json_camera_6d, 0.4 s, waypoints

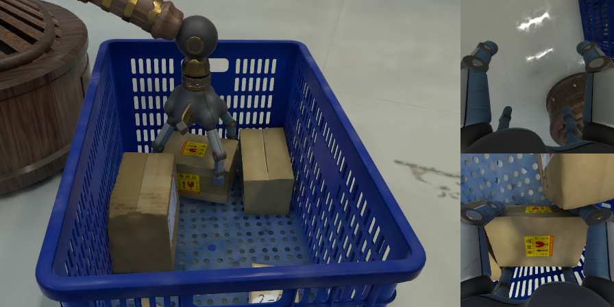R -79 4 1046, -5 80 60, -57 -52 64, 172, tips 0 -96 180, 95 -1 180, -1 96 180, -94 1 181. L -93 -490 1186, -6 80 60, 44 56 -71, 195, tips 0 110 179, 110 0 179, 0 -110 179, -110 0 179. Camera 734, 5 -80 -60
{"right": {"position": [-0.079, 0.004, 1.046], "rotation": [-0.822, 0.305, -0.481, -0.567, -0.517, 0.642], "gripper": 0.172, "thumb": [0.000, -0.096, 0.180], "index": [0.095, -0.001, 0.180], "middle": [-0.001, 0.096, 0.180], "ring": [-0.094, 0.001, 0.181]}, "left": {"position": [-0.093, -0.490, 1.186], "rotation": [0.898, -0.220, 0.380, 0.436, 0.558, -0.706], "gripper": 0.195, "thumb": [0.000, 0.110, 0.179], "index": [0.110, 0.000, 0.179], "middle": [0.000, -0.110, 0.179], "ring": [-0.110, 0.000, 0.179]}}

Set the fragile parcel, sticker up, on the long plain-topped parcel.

{"right": {"position": [-0.061, -0.087, 0.970], "rotation": [-0.945, 0.150, -0.290, -0.321, -0.581, 0.748], "gripper": 0.157, "thumb": [0.000, -0.087, 0.181], "index": [0.081, 0.000, 0.182], "middle": [0.000, 0.081, 0.182], "ring": [-0.082, -0.001, 0.183]}, "left": {"position": [-0.093, -0.490, 1.186], "rotation": [0.898, -0.222, 0.379, 0.436, 0.557, -0.707], "gripper": 0.195, "thumb": [0.000, 0.110, 0.179], "index": [0.110, 0.000, 0.179], "middle": [0.000, -0.110, 0.179], "ring": [-0.110, 0.000, 0.179]}}
